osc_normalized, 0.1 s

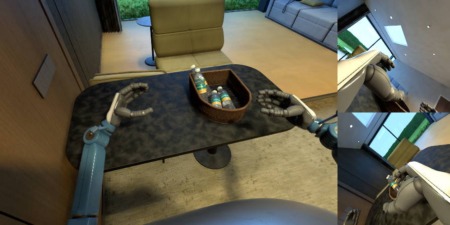R 581 -572 1001, 50 86 -6, 86 -50 -2, 94, tips 21 8 177, 30 124 178, 6 124 178, -18 125 173, -39 131 154. L 721 -67 1013, -7 -99 13, -89 0 -45, 94, tips 22 -9 177, 30 -124 178, 6 -124 178, -18 -125 173, -39 -130 154. Camera 133 -24 1516, 68 -17 -71, -25 -97 0

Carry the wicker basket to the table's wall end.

[0.141, -0.050, -0.004, -0.002, 0.038, 0.029, -0.10, 0.000, 0.020, 0.000, 0.000, -0.022, 0.000, 0.000, -0.022, 0.000, 0.000, -0.017, 0.000, 0.000, -0.022, 0.000, 0.045, -0.111, -0.023, 0.028, -0.090, -0.018, -0.10, 0.000, -0.020, 0.000, 0.000, 0.022, 0.000, 0.000, 0.018, 0.000, 0.000, 0.021, 0.000, -0.002, 0.023, -0.001]
